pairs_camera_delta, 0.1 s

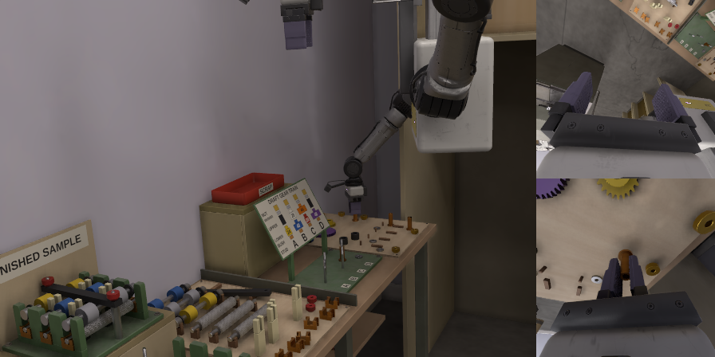R 336 123 2376, 7 97 24, -9 -23 97, 14. L 61 -266 1195, 7 97 24, 17 -24 95, 94. Base. Camera 756, -7 -97 -23

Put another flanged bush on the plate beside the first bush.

R: position x=-11 y=-9 z=-44 rotation rx=-0.2 ry=+0.1 rz=+0.0 grip=-14 | L: position x=+0 y=+0 z=+0 | base forward=+0 left=+0 turn_left=+0.0
